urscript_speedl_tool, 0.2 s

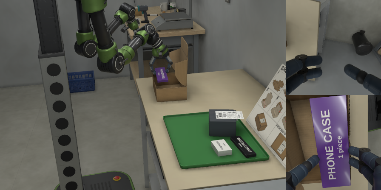R 65 644 1924, 0 100 0, -100 0 -6, 52, tips 0 -34 145, 12 35 146, -12 35 146. L -42 545 2252, 38 92 9, -23 0 97, 35, tips 0 26 129, 12 -26 130, -12 -25 131. Base. Camera 1589, -2 38 93, 100 5 0

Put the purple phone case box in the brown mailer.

speedl(in_tool([0.003, -0.081, 0.061, 0.00, 0.00, 0.00]), a=5) # right
rq_move(179) # right
set_thumb([0.000, 0.000, 0.000]) # right
set_index([0.000, 0.000, 0.000]) # right
set_middle([0.000, 0.000, 0.000]) # right
speedl(in_tool([0.000, 0.000, 0.000, 0.00, 0.00, 0.00]), a=5) # left
rq_move(184) # left
set_thumb([0.000, 0.000, 0.000]) # left
set_index([0.000, 0.000, 0.000]) # left
set_middle([0.000, 0.000, 0.000]) # left
set_base([0.000, 0.000, 0.00])
